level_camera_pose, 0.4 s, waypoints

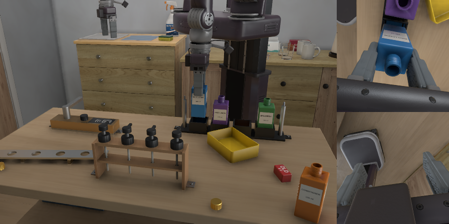R -283 192 1467, 0 100 0, -53 0 85, 94. L 97 306 947, 0 100 0, -23 0 -97, 47. Base. Camera 453, -1 38 93, 100 2 0
R429548617500600500447500585094 L524576487500600500477500403047 B500500500

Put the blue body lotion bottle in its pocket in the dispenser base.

L524578486500600500477500403043
